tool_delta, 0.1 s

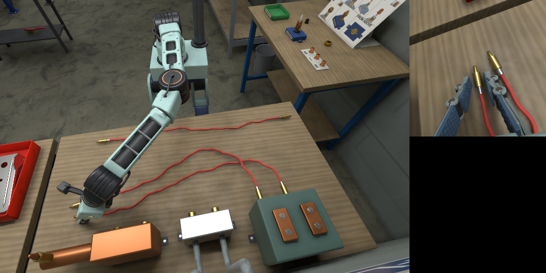R -418 708 178, -57 82 -7, -11 0 99, 29. Base. Camera 1592, -1 82 57, 100 2 0

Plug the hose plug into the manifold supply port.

R499500501500500500471 B500500500
